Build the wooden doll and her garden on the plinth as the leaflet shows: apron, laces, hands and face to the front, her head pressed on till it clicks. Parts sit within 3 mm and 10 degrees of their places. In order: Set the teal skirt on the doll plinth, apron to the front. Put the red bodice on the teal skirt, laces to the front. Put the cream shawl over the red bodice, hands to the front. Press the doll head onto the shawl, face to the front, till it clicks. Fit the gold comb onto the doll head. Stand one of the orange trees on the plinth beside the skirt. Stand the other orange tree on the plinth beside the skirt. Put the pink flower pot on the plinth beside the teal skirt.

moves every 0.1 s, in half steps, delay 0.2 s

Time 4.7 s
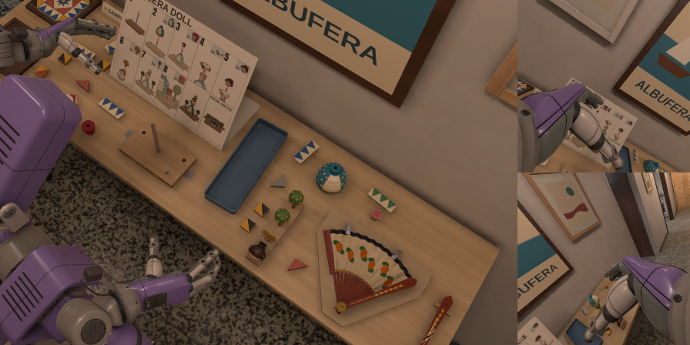C563 R482748335521544587597497478096t515488623i521606624m504606625r487607622e476791270 L429751451589544486487494401096t515512623i521394624m504394625r487393622e336776467

hold
Lm500502500
Li498500500m500519499r500511501
Li496500500m500544485r500542494
Li495500500m502554462r502563467
Lm502539457r503549448
Li498500500m502516471r502521457
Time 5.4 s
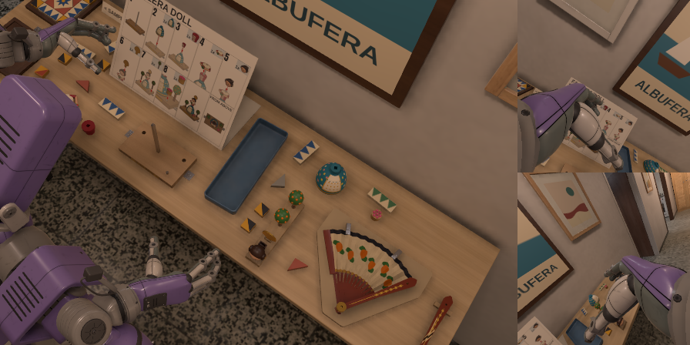C563 R482748335521544587597497478096t515488623i521606624m504606625r487607622e476791270 L429751451589544486487494401080t515512623i517394624m504441608r488440612e336776467

Lr501502478
Lm500501494r500499492
Li500501500m500500495
R518512509498492500500 L514510501t500494502i500506502r500500499
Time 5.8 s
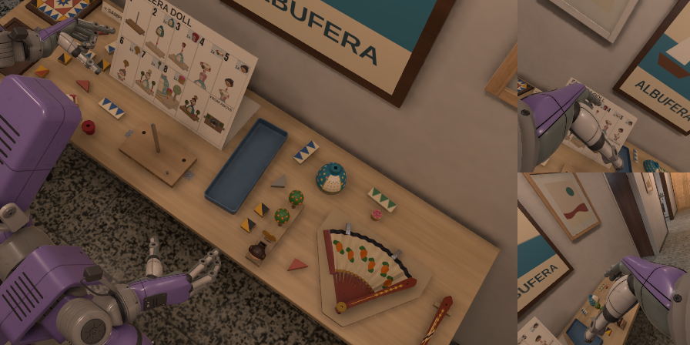C563 R482748335521544587597497478096t515488623i521606624m504606625r487607622e476791270 L429751451589544486487494401072t515512623i515395624m506457578r490460567e336776467

R547530520496482501500e504560517 L537526501501500502500t500489501i500511501
R569546530492474500500e497576520 L561540503503500505500t500489501i500515501
R580554535492470500500 L573550504502500507500t500489500i500511500
R570556540492466500500 L576554503502500507500t500489500i500504500
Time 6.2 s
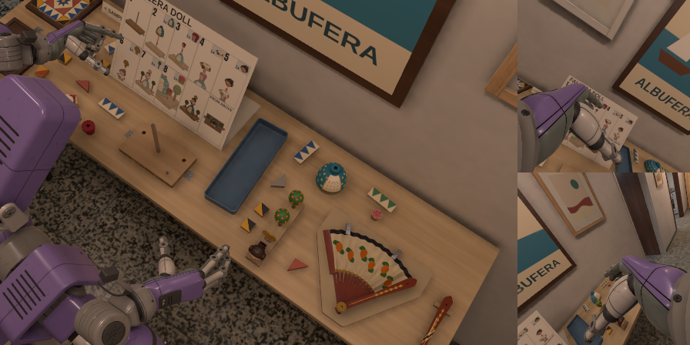C563 R490754339511547587599497490096t515488623i521606624m504606625r487607622e476801273 L437756451588546486487495401055t515502625i515407626m506456574r490460566e342778468

R550558548492466498500 L576552503503498505500t500496500i500504500
R524560553490466498500 L578554503503498505500t500496500i500504500
R500556556490466499500 L577554505503500505500t500501500i499500500
R485556558492464500500 L575554505501500504500t500490500i500508500m500500499r500500499e555520493
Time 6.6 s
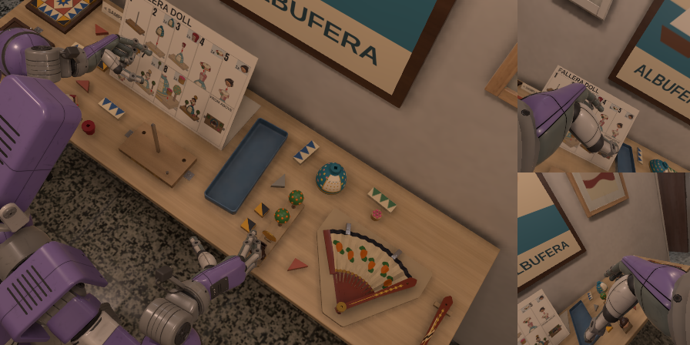C563 R500766349489553584599496516096t515488623i521606624m504606625r487607622e475812277 L453768452586550487488496401043t515494625i515414626m506456574r490460566e356783469

R477558560492466498500 L574550502501500504500t500499500i500502500m501500500r500501500e554516491
R473558559492466498500 L565544502503500505500t500494500i501506500m500500499r500500499e550514490
R469558556491466496500 L551536503t500502500i500497500m500500501r500500501e537512491
R467558556493464496500 L532522502
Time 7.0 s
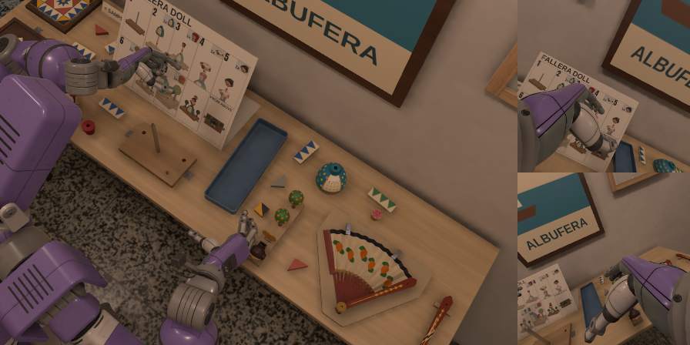C563 R495779361468559574591498541096t515488623i521606624m504606625r487607622e474817280 L469779452583554488488497401037t515489625i515419626m507456574r490460566e368787467

R467556556493464494500 L512508501
R468558554493464494500
R466558553491464494500
R468558554491466496500e511510530
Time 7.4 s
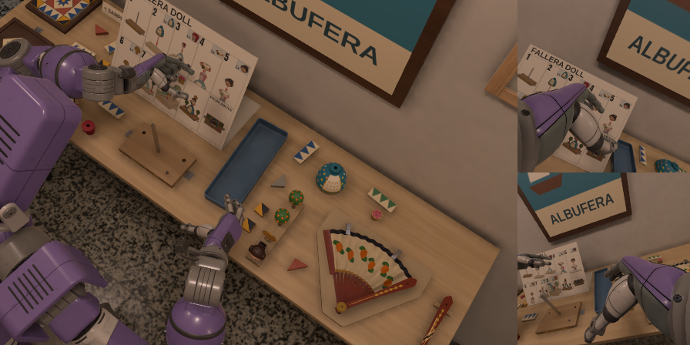C563 R488792373452564560577497564096t515488623i521606624m504606625r487607622e474820283 L473782453583554488488497401039t515490625i515416626m506456575r490460567e371788466

R467558556493466496500
R471552550493470494500
R476540537495476495500
R486524523497484497500
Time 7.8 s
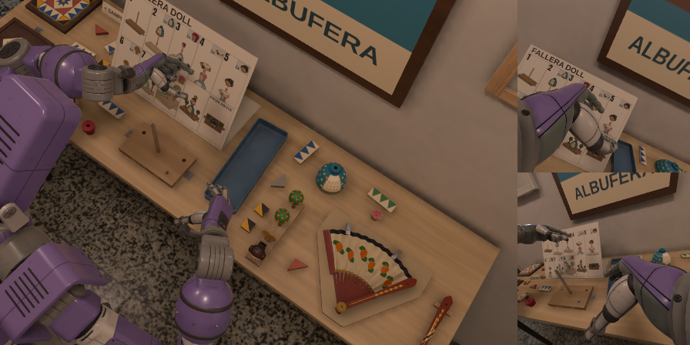C563 R481804383442569542558499581096t515488623i521606624m504606625r487607622e477822290 L473782453583554488488497401039t515490625i515416626m506456575r490460567e370788466

R494510509
hold
R500500500
hold
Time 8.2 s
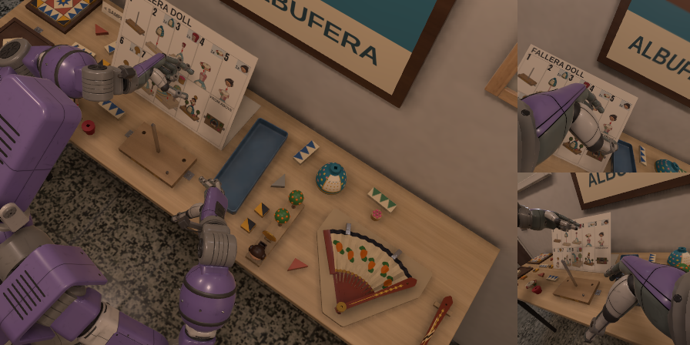C563 R479807386440571537552500585096t515488623i521606624m504606625r487607622e478823293 L473782453583554488488497401039t515490625i515416626m506456575r490460567e370788466

B500499500
B500496501
B500493502
L502500499 B499489504
B499485505
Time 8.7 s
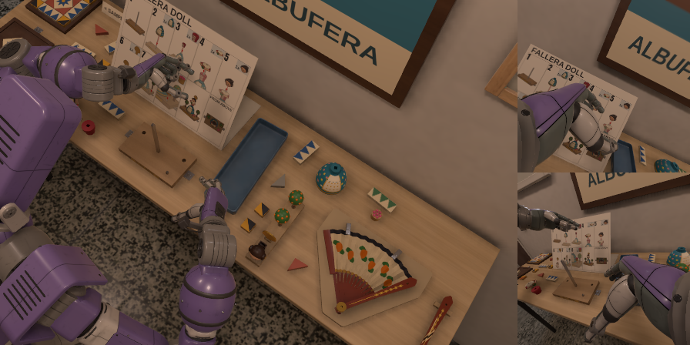C563 R479807386440571537552500585096t515488623i521606624m504606625r487607622e479823292 L473782452583554488488497401039t515490625i515416626m506456575r490460567e371788465

B499482505
B499479506
B498476507
B498473509
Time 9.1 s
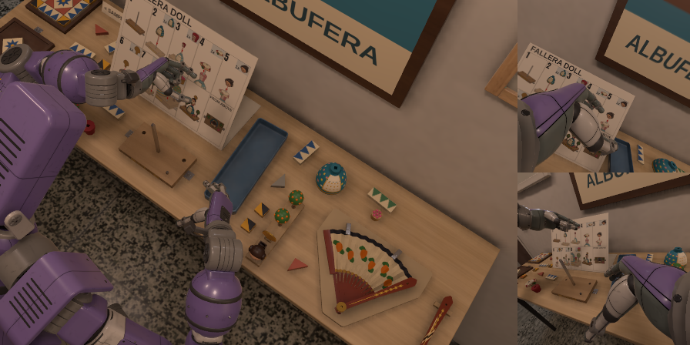C563 R483807382439571536551500586096t515488623i521606624m504606625r487607622e485823288 L476782449584554489489497401039t515490625i515416626m506456575r490460567e374788459

B498470509
B499468510
B499467510
B498464511
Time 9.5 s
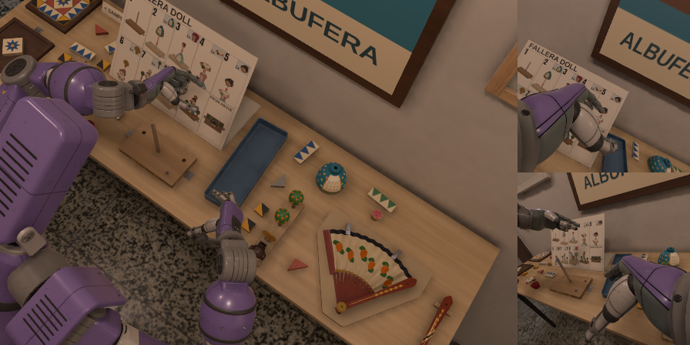C563 R490807376438571535549500587096t515488623i521606624m504606625r487607622e494823282 L481782442584554492492497400039t515490625i515416626m506456575r490460567e379788450

B498463511
B498463511
B498461512
B498460512
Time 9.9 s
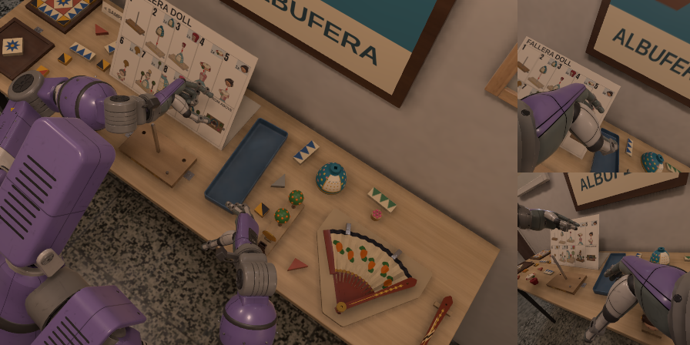C563 R499807368437571532546500589096t515488623i521606624m504606625r487607622e506823274 L488782434584554494495497400039t515490625i515416626m506456575r490460567e386788438

B498461512
B498461512
B498462512
B498464511
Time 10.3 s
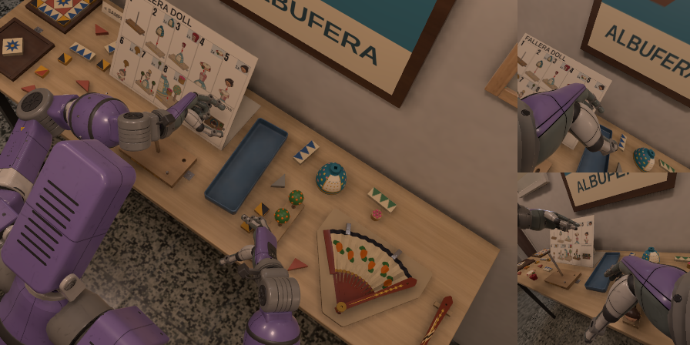C563 R509807360436571530543500590096t515488623i521606624m504606625r487607622e520823266 L496782425584554497499497400039t515490625i515416626m506456575r490460567e393788426

B498465511
B498466510
B498468509
B498470509
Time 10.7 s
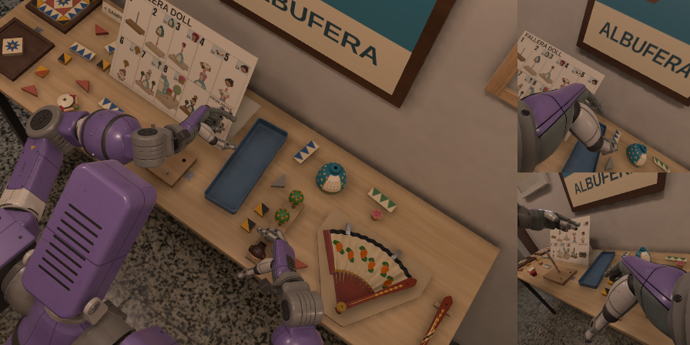C563 R518807352435571528540500592096t515488623i521606624m504606625r487607622e532823259 L503782417584554500502497400039t515490625i515416626m506456575r490460567e401788415

B498473509
B499476508
B499478506
B499482505
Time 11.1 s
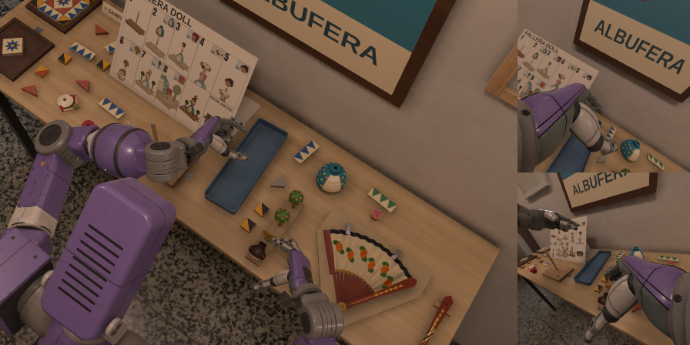C563 R526807347434571526537500593096t515488623i521606624m504606625r487607622e542823254 L509782411584554503505497400039t515490625i515416626m506456575r490460567e406788406

B499485504
B499488504
B500492503
hold
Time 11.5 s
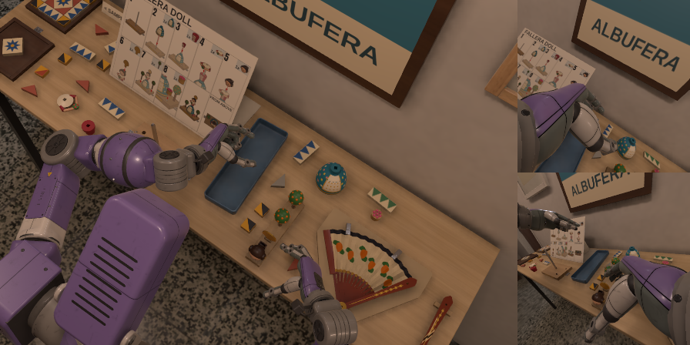C563 R531807343434571525536500593096t515488623i521606624m504606625r487607622e548823252 L513782408584554504506497400039t515490625i515416626m506456575r490460567e410788402

hold
hold
hold
hold
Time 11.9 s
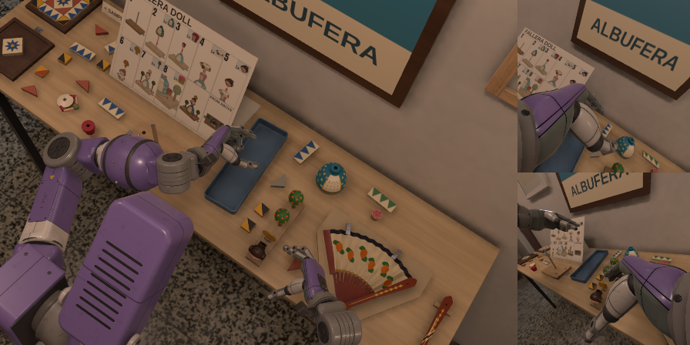C563 R532807343434571525535500594096t515488623i521606624m504606625r487607622e549823252 L514782408584554504507497400039t515490625i515416626m506456575r490460567e410788401

hold
hold
L527520507500500502500
L554540516501500504500
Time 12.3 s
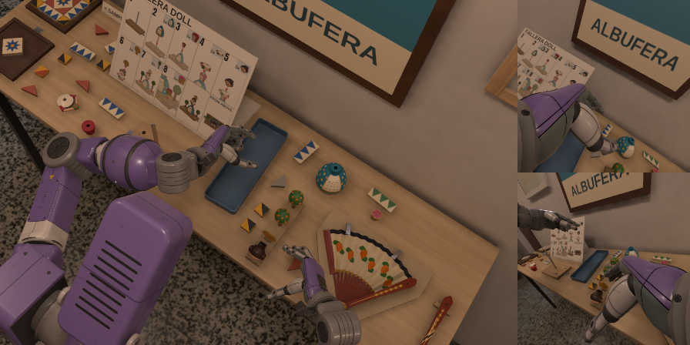C563 R532807343434571525535500594096t515488623i521606624m504606625r487607622e549823251 L514782407584554504507497400039t515490625i515416626m506456575r490460567e410788401

L575554521500500506500
L581558522500498506500
L583560523502498507500e566514484
L585562523502498507500e567512480
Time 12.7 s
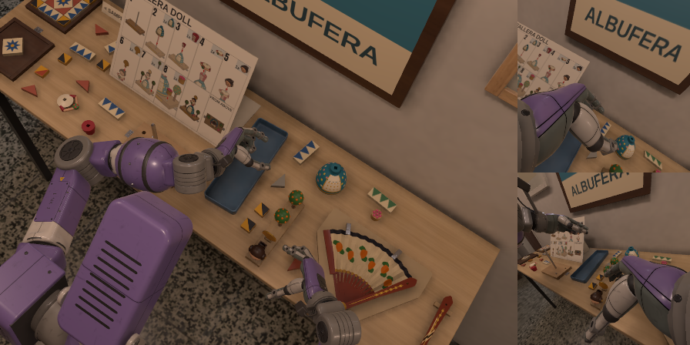C563 R532807343434571525535500593096t515488623i521606624m504606625r487607622e549823252 L526791411582557504507497400039t515490625i515416626m506456575r490460567e422792399

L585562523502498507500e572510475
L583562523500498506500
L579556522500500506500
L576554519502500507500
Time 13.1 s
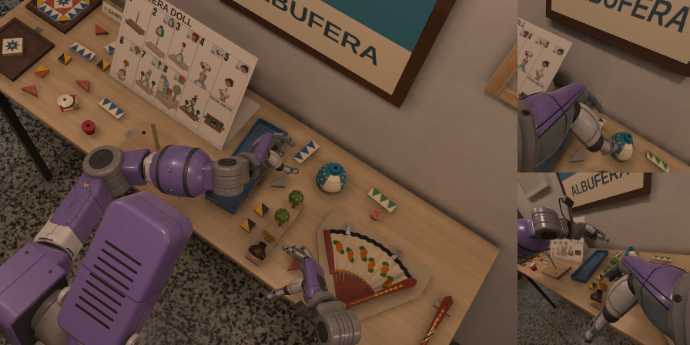C563 R532807343434571525535500594096t515488623i521606624m504606625r487607622e549823252 L544805416579562506508499400039t515490625i515416626m506456575r490460567e438794394

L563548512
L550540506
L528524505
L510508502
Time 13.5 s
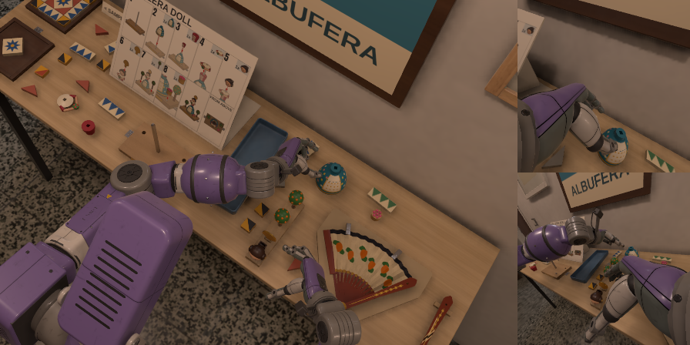C563 R532807343434571525535500594096t515488623i521606624m504606625r487607622e549823252 L559816419576565506508500400039t515490625i515416626m506456575r490460567e451796385

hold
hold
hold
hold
